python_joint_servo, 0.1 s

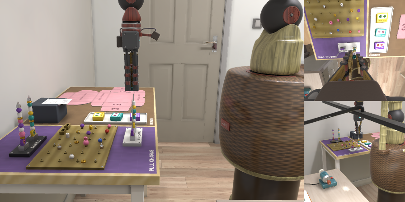R joints 8 9 35 100 0 37 4, 525 -72 174, -1 0 -100, -22 -98 0, 11. Torso joints 265. Base. Camera 661 808 368, -22 -94 -27, -97 22 1
arm.servo_j([0.148, 0.154, 0.612, 1.741, 0.002, 0.640, 0.069])
arm.gripper.move(0.011)
torso.move(0.265)
base.move(0.000, 0.000, 0.000)

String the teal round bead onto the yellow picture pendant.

arm.servo_j([0.147, 0.154, 0.614, 1.742, 0.001, 0.637, 0.071])
arm.gripper.move(0.008)
